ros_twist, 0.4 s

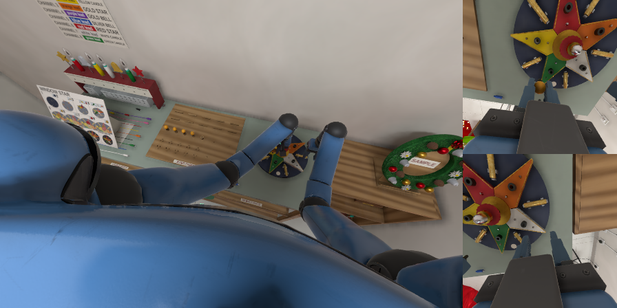R 550 -274 137, 1 1 -100, 0 -100 -1, 42. L 530 -90 150, 0 1 -100, 1 -100 -1, 22. Base. Camera 91 16 881, 44 12 -89, 27 -96 0

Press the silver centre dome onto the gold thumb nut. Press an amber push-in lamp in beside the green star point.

right_twist: {linear: {x: -0.019, y: -0.038, z: -0.005}, angular: {x: 0.00, y: 0.00, z: 0.00}}
right_gripper: {position: 0.042}
left_twist: {linear: {x: -0.013, y: -0.079, z: -0.121}, angular: {x: 0.00, y: 0.00, z: 0.00}}
left_gripper: {position: 0.001}
cmd_vel: {linear: {x: 0.000, y: 0.000}, angular: {z: 0.000}}
